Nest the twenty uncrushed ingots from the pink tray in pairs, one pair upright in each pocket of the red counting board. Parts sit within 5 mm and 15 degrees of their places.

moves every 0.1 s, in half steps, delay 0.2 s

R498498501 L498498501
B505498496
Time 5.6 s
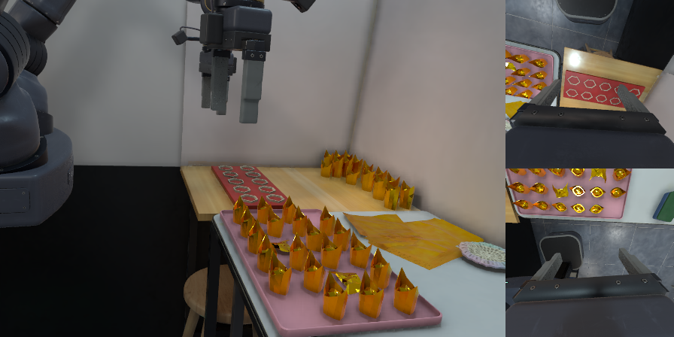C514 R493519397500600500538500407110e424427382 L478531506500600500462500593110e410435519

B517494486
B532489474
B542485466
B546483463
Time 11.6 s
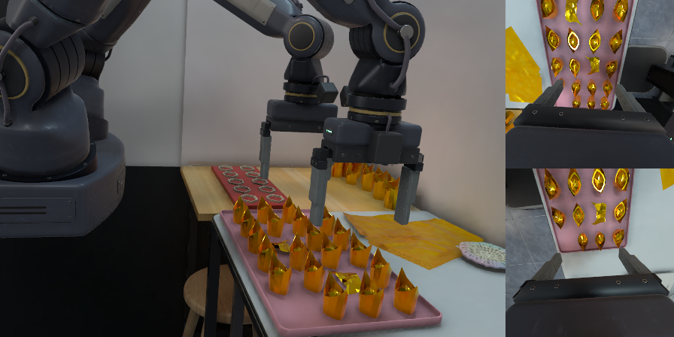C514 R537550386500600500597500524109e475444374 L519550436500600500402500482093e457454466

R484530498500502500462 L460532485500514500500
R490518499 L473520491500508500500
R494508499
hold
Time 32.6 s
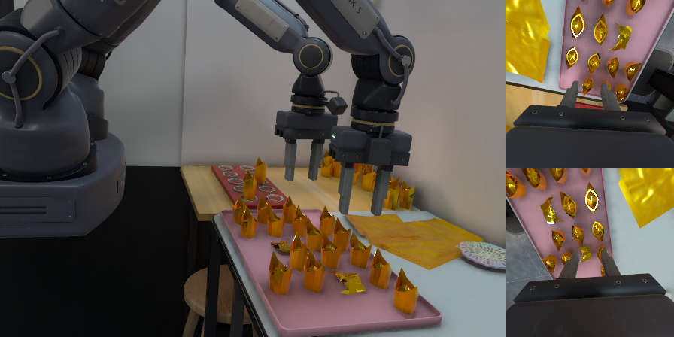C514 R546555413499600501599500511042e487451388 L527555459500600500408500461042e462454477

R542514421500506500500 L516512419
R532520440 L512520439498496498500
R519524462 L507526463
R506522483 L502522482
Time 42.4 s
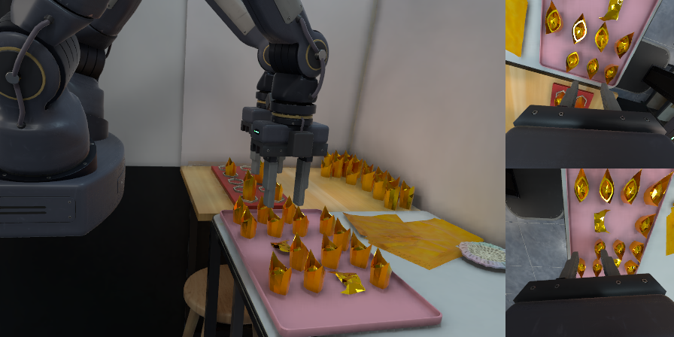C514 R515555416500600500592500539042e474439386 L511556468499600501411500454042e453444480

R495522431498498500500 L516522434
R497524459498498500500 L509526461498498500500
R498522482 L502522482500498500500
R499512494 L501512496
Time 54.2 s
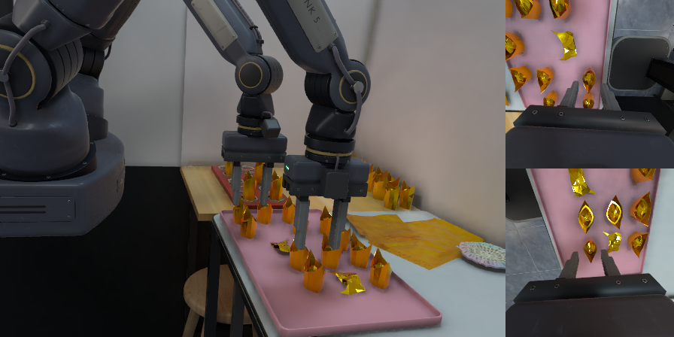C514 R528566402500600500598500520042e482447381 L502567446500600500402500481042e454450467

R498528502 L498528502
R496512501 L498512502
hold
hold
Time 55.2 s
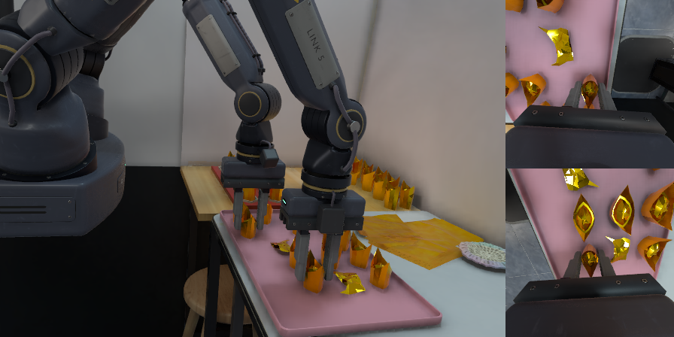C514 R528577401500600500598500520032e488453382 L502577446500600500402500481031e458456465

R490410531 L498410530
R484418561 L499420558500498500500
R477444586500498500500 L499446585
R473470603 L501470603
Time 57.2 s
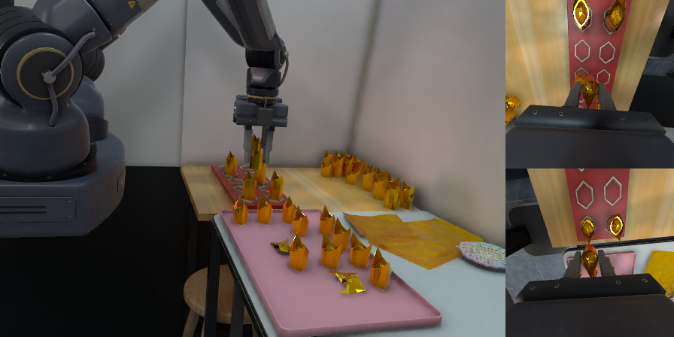C514 R504555493500600500597500524032e480450435 L504555534500600501403500476031e451441519

R481500572 L500502563
R486502549 L500502544
R488502531 L498500528
R494502513 L499500512
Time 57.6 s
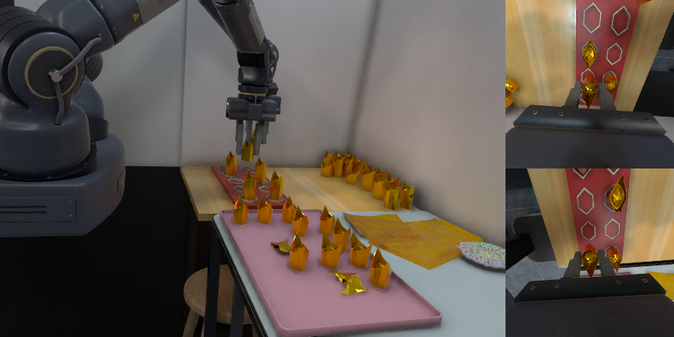C514 R499555513500600499597500525032e477458448 L505555552500600500403500475031e451444527

hold
hold
hold
hold
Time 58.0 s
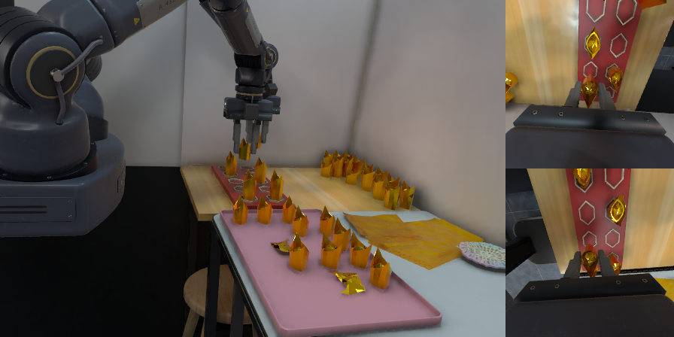C514 R498556517500600500597500525032e476460452 L505556556500600500403500476031e451446529

hold
hold
R501498496 L499496494
R501498494
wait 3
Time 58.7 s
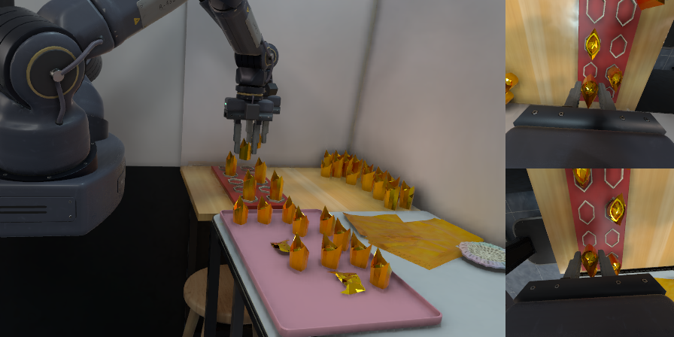C514 R498556517500600500597500525032e476460451 L505556555500600500403500475031e451445529

R496530499502498500500 L498530498
R496562501 L498562500500498500500
R496584499 L498584500
R498580500500500498510 L500582500500500500511
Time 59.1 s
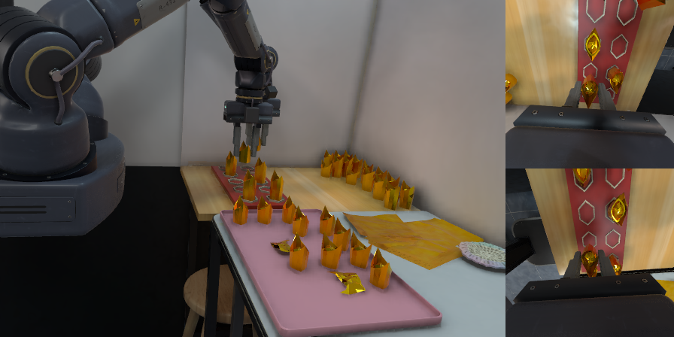C514 R498560517500600501597500525032e477461452 L505560555500600500403500475031e452446529

R498560498 L498562498
R498534498 L498534498
R499514496 L498514498
hold
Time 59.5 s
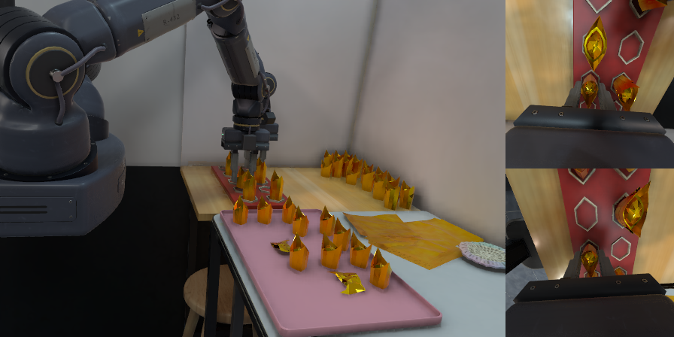C514 R498575517500600500597500526032e479470457 L505576556500600500403500475032e460456532

hold
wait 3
R498476498 L498476498
R501450496 L499450496
R506422483 L502420482
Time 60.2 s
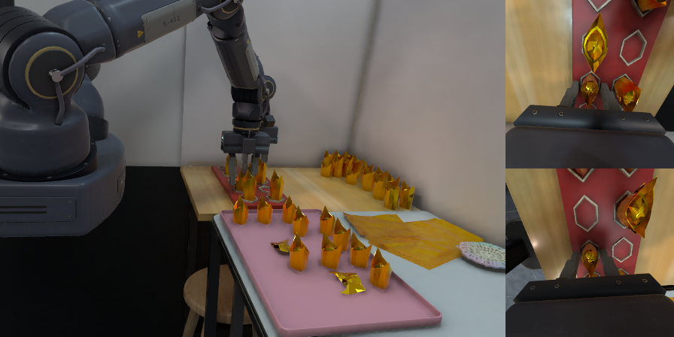C514 R498576517500600501597500526042e479470457 L505576556500600500403500475042e461457532

R517412462500502500500 L506410467
R533422434500504500500 L511422441
R541450412500506502500 L516450423500502500500
R549476399500506502500 L519476412
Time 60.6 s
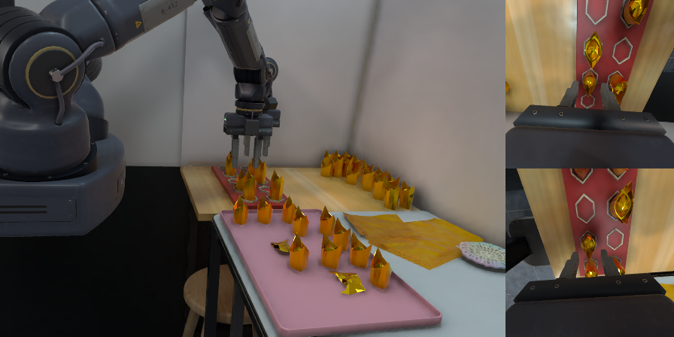C514 R499562514501600501597499525042e478461450 L506562552500600500403500475042e455448528

R552490394500506500500 L520490406500502500500
R552498394500506500500 L520498404
R551498396500506500500 L520498406500502500500e513500459
R551498398500506500500 L520498408
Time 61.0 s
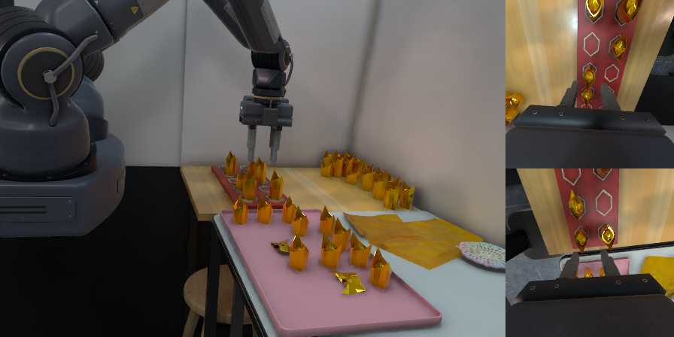C514 R509555494500600501598500521042e482452435 L509556535500600500403500476042e454444518

R551500396498508500500 L520498406500502500500
R551500398498508500500 L520500404500504500500
R551500396500506500500 L520500402
R551498396500506500500 L520500402500502500500
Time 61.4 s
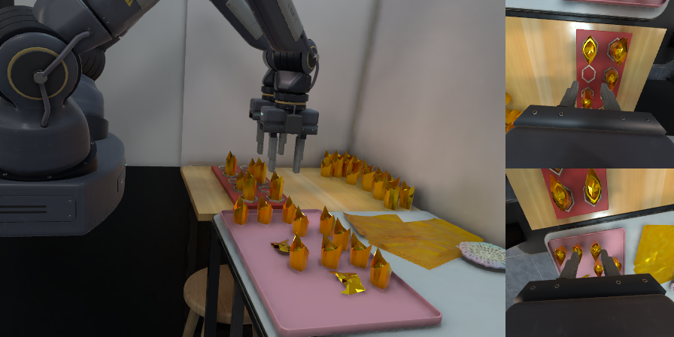C514 R522555469500600501599500515042e486449417 L515556513500600501403500478042e457444505

R554498394500506500500 L520498402500502500500
R553498398500506500500 L520498402
R553500400500508500500 L520500402498502498500
R553500398498508500500 L521500400498504500500
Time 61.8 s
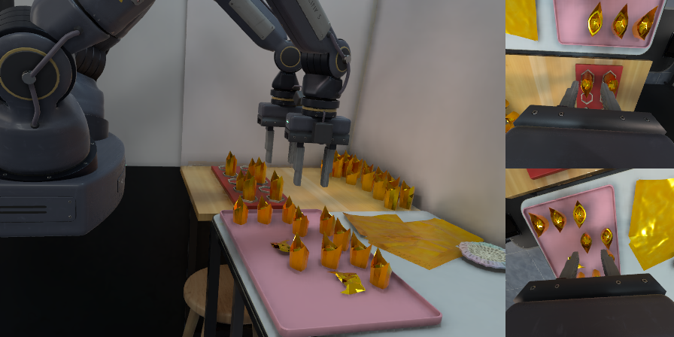C514 R532555450500600501599500512042e487449407 L519556495500600501402500479042e459446496

R553500398498506498500 L521500400
R553502398500506498500 L523502398500502500500
R550504406500506500500 L520506404500502498500
R543514419500506500500 L516512417
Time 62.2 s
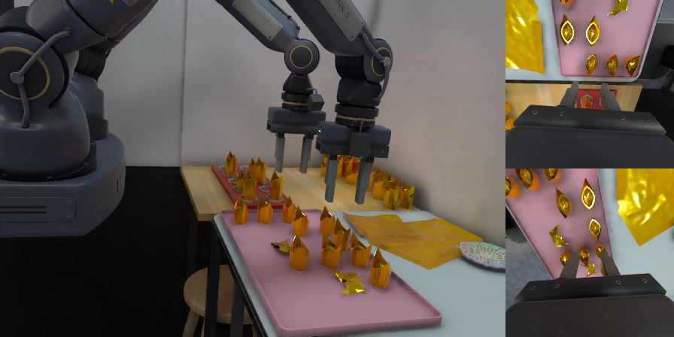C514 R544556428500600501600500507042e489451396 L523556474499600501402500481042e461450485

R534522436498506500500 L512520435498502500500
R519524462 L507524463
R508522483 L502524482
R501512496 L499514494
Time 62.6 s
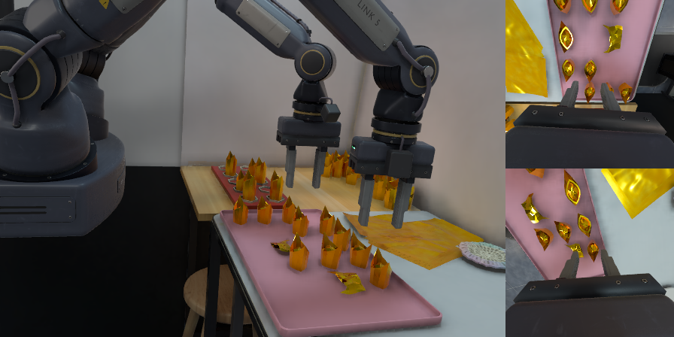C514 R553559410500600501600500502042e492456388 L528559455500600501402500482042e464458474

R498504500
hold
hold
hold
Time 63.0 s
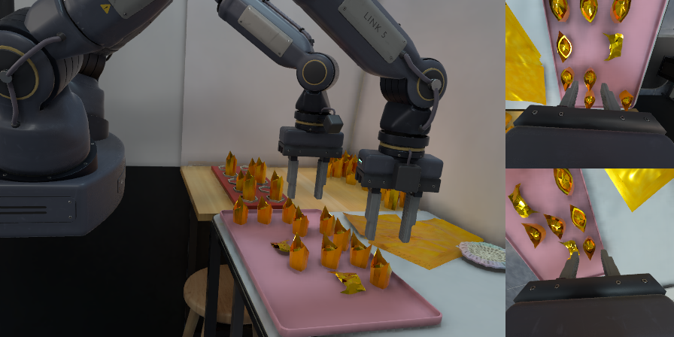C514 R555562408500600500600500502042e493459387 L528562453500600500402500483042e465460473

hold
hold
R498498504 L497498506
R497498506
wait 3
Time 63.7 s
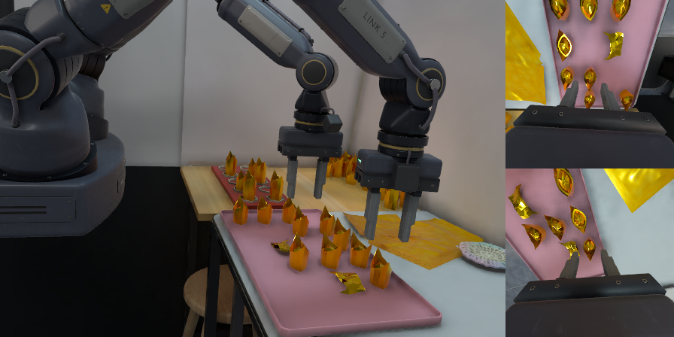C514 R555562409500600500600500502042e493459388 L528562453500600500402500483042e465460473

R496520499 L498522502500498498500
R496544498 L498546502500496498500
R496560498 L498562504
R498558500500498500489 L498558502500498500489
R498542502 L498544502
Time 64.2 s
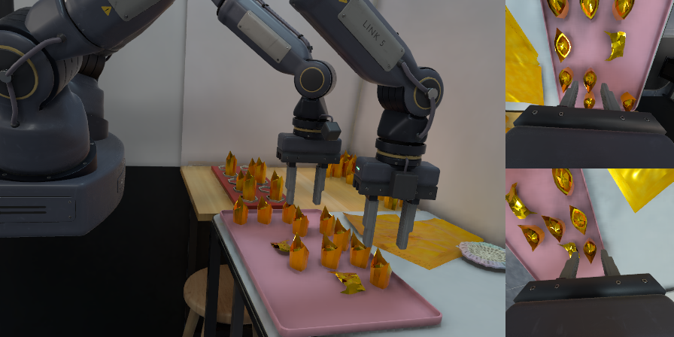C514 R554567408500600500600500502042e495461388 L528567453500600500402500481042e466462472

R498526502500500498500 L498526502
L498510502
hold
R498498500
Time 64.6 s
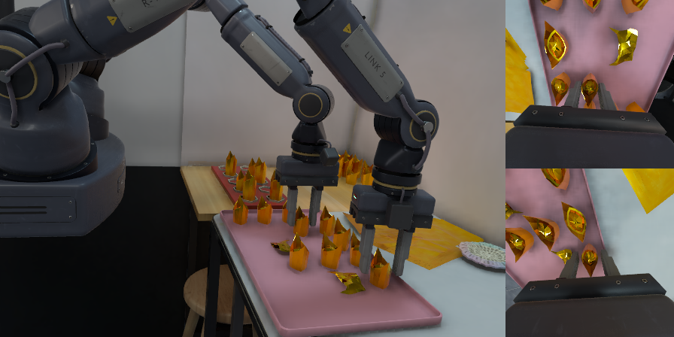C514 R554576408500600500600500503042e498466388 L528576454500600500402500481032e469468471

hold
R498498502
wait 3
R498476502 L498476500
R496450503 L498452502
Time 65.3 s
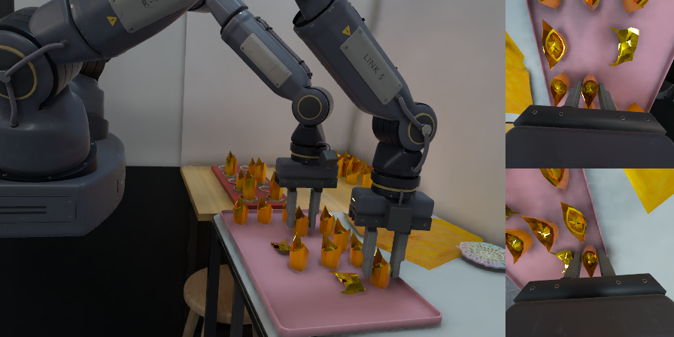C514 R554577408500600501600500502031e498467388 L528577454500600500402500481032e469468471

R490420513 L494422513
R482406530500498500500 L490408531
R468416559500496500500 L485418559
R456444581500494500500 L480444582500498500500
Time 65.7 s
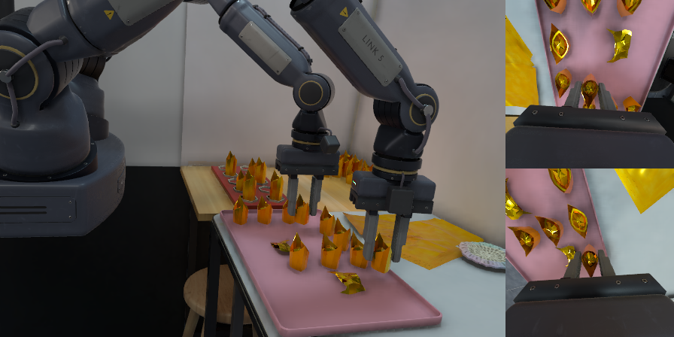C514 R554568409500600500600500502031e495461388 L528568454500600500402500481031e467463472

R448472596500494502500 L478470598
R445488602500494500500 L475488602
R443496602500494500500 L475498602502498502500
R443498602500492500500 L475498600e494482560
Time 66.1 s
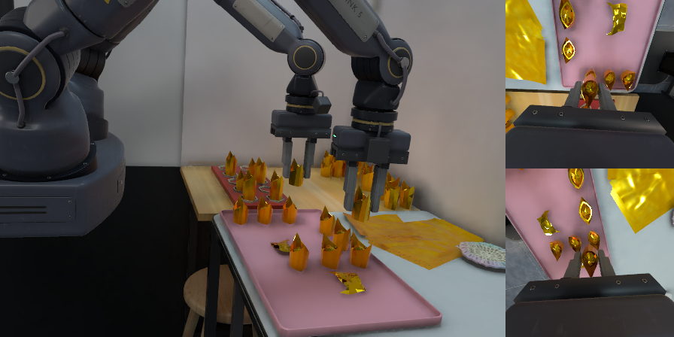C514 R546555424500600501600500506031e489451394 L524556470501600500402501480031e461451482

R445498602500492500500 L476498598500498500500
R445498602500494500500 L475498600
R445498600500494500500 L478498596
R445498602500494500500 L478498596500498500500
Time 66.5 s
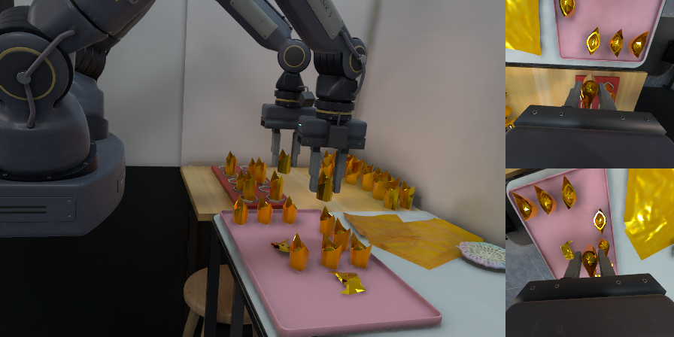C514 R534555446501600500599499511031e487449405 L519555491500600500402500479031e459446495

R445498602500494500500 L476498596
R445498602502494500500 L476498596502498500500
R445498602502494500500 L476498594502498500500
R445498602500494500500 L478498592
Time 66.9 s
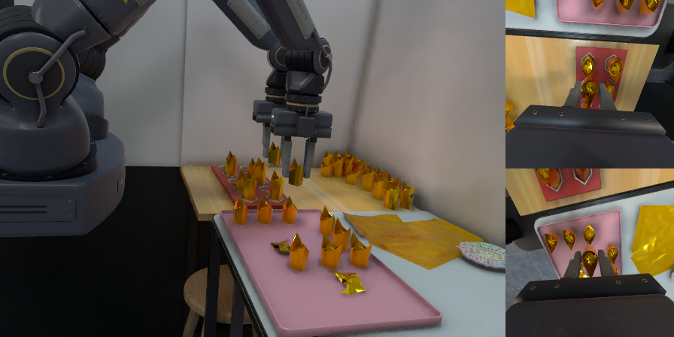C514 R523555467501600500599499515031e485448417 L515555511500600500403500478031e457444506

R447498602500494500500 L477498590500498500500
R447498602500494500500 L479498590
R447498600500494500500 L479498590
R447498598502494500500 L479498588500498500500
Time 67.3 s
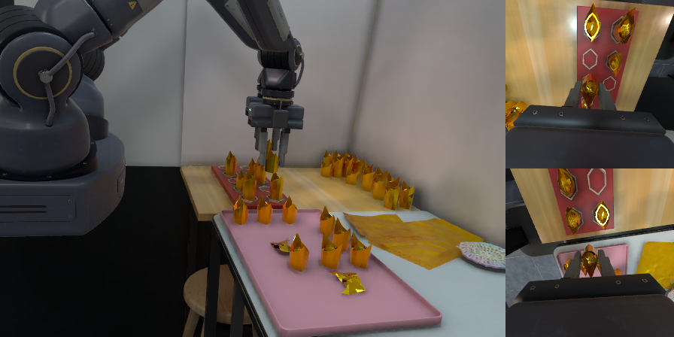C514 R512555489500600500598500520031e482451432 L510555531500600500403500476031e454443516

R455500583502494500500 L481498572
R463502570 L484500561
R474502547500498500500 L491500541
R482502528500498500500 L493502525
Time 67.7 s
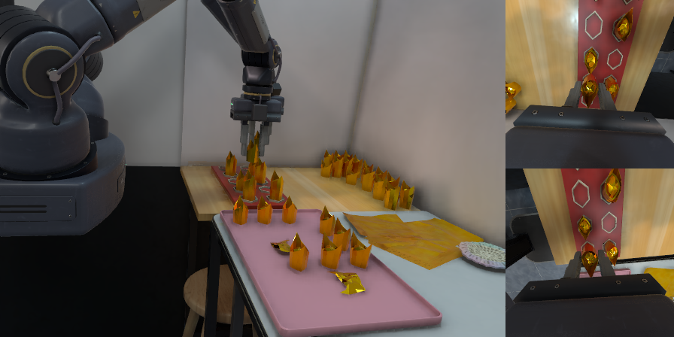C514 R501555510500600500597500524031e478456446 L506555549500600500403500475031e452444526

R490500513 L495500509
L498498502
hold
hold
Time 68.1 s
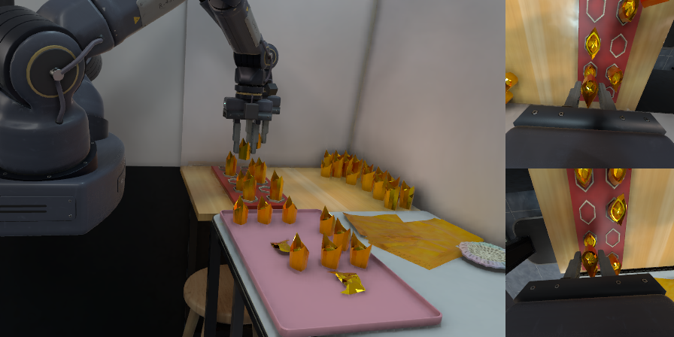C514 R497556517500600500597500525031e476459451 L505556556500600500403500475031e452445529

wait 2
R501498496 L499498496
R501498494 L499498494
R501500494 L501498494
hold
